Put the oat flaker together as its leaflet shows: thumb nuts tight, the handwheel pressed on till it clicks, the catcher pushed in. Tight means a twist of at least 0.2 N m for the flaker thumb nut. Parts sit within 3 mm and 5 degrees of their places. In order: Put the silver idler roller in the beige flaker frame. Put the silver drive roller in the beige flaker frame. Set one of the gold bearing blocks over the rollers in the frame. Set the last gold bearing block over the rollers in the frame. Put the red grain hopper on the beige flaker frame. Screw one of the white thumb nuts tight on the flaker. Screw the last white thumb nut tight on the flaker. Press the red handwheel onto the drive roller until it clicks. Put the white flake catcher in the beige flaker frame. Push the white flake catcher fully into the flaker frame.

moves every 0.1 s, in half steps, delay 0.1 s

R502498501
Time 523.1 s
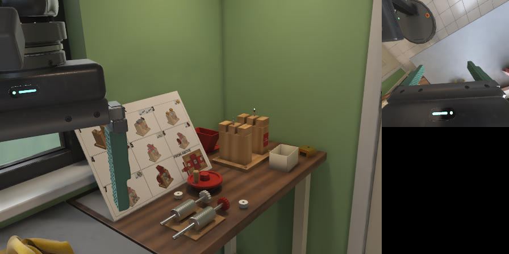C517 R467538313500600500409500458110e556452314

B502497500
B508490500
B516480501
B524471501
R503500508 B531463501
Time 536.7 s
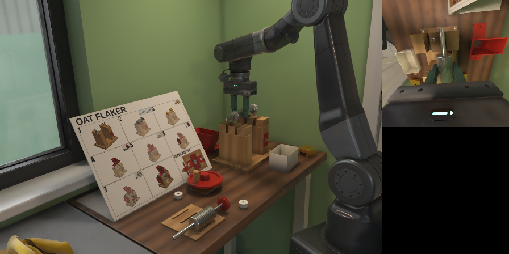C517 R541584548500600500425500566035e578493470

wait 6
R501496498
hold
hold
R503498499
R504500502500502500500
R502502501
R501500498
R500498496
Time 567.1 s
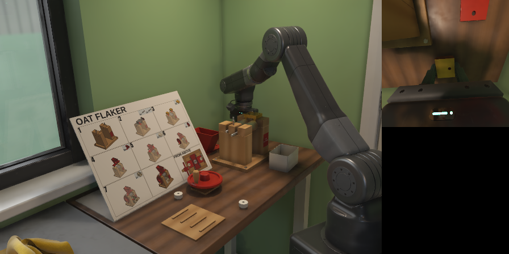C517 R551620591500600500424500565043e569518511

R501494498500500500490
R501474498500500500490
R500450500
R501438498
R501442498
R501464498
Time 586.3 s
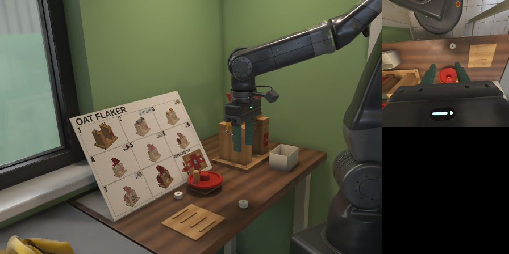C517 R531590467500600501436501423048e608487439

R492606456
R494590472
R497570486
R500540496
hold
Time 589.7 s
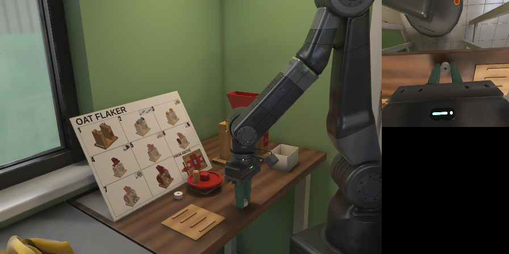C517 R530621460500600500436500423024e580488442

R502448501
R500460500
hold
hold
hold
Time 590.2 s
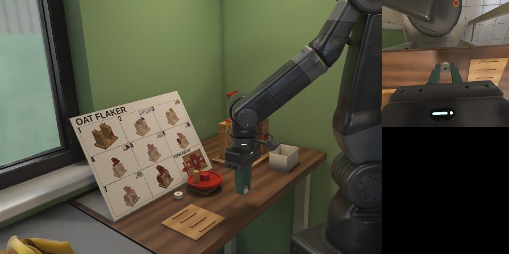C517 R530612460500600500436500423024e592487441

hold
R501490518500484500500
R503480536500464500500
R503470551500446500500
R503464562500434500500
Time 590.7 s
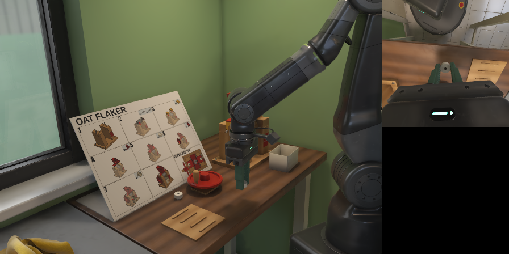C517 R530608467500600500457499410024e593487442

R503460566501428498500
R502460568503426499500
R502460568502424501500
R504460569500424500500
R503460571501424498500
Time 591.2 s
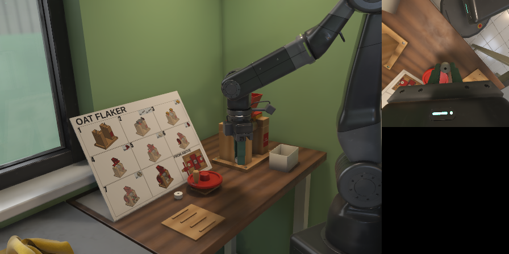C517 R531598483500600499519499402024e595487442

R503460571503422499500
R503460571502422501500
R503458571500422500500
R503458571500420500500
R503458572500420500500
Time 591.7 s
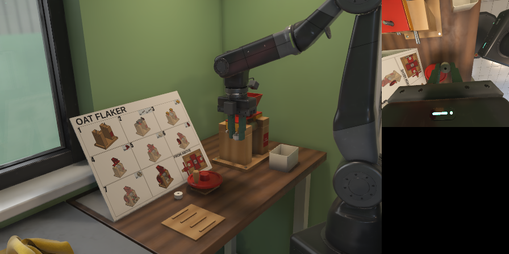C517 R532586505500600499585499447024e591487447

R503458572502420501500
R505458573502418501500
R505456573500416500500
R503458572501418498500
R503466562500430500500
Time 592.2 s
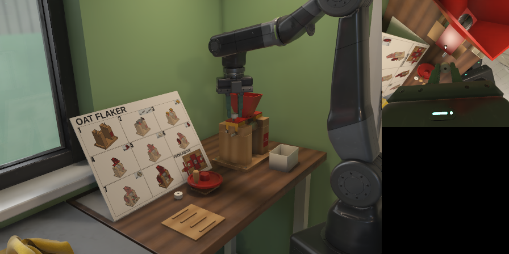C517 R532575523500600499599500514024e586488452

R504478549500444500500
R503502529502464501500
R501524513502482501500
R502520505
R502508501
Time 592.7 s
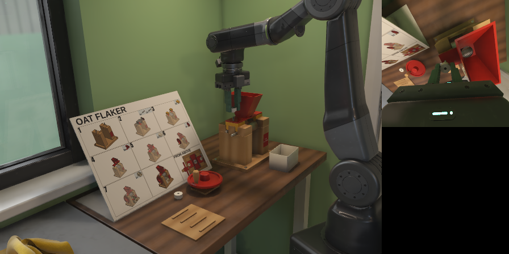C517 R533575533500600500587500549024e582489459

R501500498
hold
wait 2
R503498497
hold
hold
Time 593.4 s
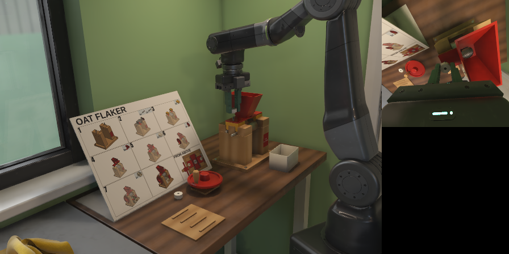C517 R533575533500600500587500549024e582490459

hold
R501508498
R501518498
R501518498
R501516498
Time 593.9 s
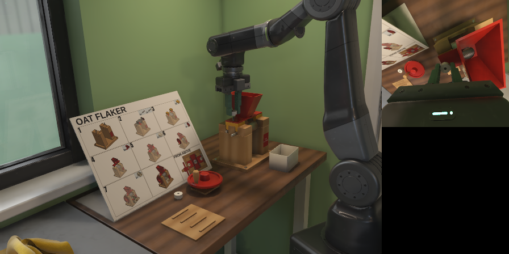C517 R533577533500600500587500549024e581490459

R503514499
R502512501
R500508500
hold
hold
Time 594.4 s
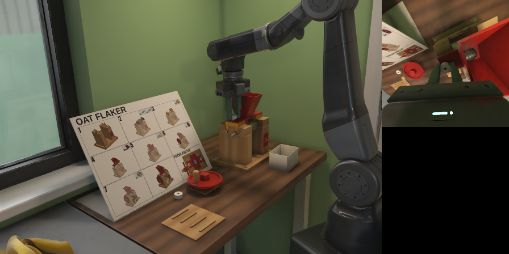C517 R533580532500600500587500549024e581490460

R502500501500546500500
R502500501500592500500
R502500501501608498500
R502500501501610498500
R502500501500610500500
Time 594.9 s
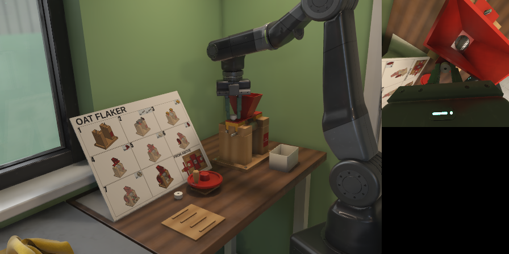C517 R533581532500600499597500476024e581490460

R502500501500610500500
R502500501501610498500
R502500501501608498500
R503500499501608498500
R503500499501610498500
